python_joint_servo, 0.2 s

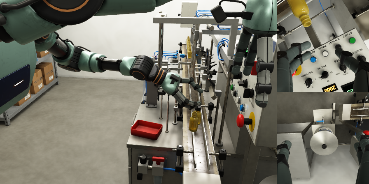R joints 105 -23 5 6 -109 -66, 634 10 593, 0 0 -100, 0 100 0, 126, tips 0 -75 146, 12 74 147, -12 74 147. L joints -10 57 115 21 -39 -83, 583 432 365, 88 5 -47, 21 85 48, 48, tips 0 34 145, 12 -32 147, -12 -32 147. Torso joints 830. Camera 498 -450 759, -14 91 -40, 99 15 0
right.servo_j([1.836, -0.396, 0.083, 0.106, -1.898, -1.153])
right.gripper.move(0.126)
right.move_thumb(0.000, -0.075, 0.146)
right.move_index(0.012, 0.074, 0.147)
right.move_middle(-0.012, 0.074, 0.147)
left.servo_j([-0.177, 0.994, 2.004, 0.366, -0.678, -1.448])
left.gripper.move(0.048)
left.move_thumb(0.000, 0.034, 0.145)
left.move_index(0.012, -0.032, 0.147)
left.move_middle(-0.012, -0.032, 0.147)
torso.move(0.830)

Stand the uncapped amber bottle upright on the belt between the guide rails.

right.servo_j([1.835, -0.396, 0.086, 0.106, -1.900, -1.152])
left.servo_j([-0.059, 0.910, 2.005, 0.473, -0.941, -1.474])
left.gripper.move(0.049)
left.move_thumb(0.000, 0.033, 0.145)
